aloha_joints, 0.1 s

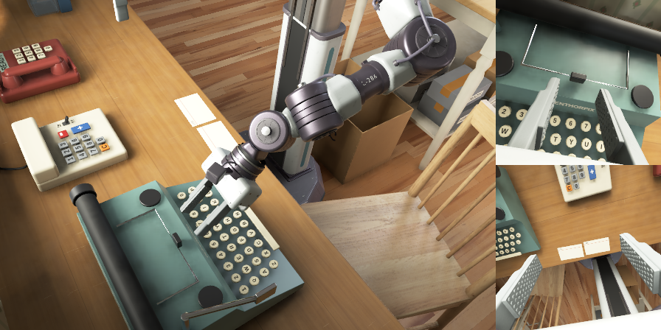R joints 129 -18 -140 77 -32 48 -166, 530 91 1167, 0 0 -100, 0 -100 0, 104. L joints 9 60 -19 88 -31 -22 70, 568 481 931, 71 -1 -71, -1 -100 1, 46. Torso joints 863. Camera 755 869 1598, -40 -52 -76, -84 54 7
[0.155, 1.045, -0.323, 1.541, -0.542, -0.380, 1.222, 0.44, 2.243, -0.319, -2.443, 1.339, -0.555, 0.834, -2.892, 1.00, 0.863]

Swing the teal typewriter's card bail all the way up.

[0.179, 1.011, -0.342, 1.514, -0.523, -0.402, 1.190, 0.44, 2.244, -0.321, -2.441, 1.340, -0.556, 0.833, -2.890, 1.00, 0.863]
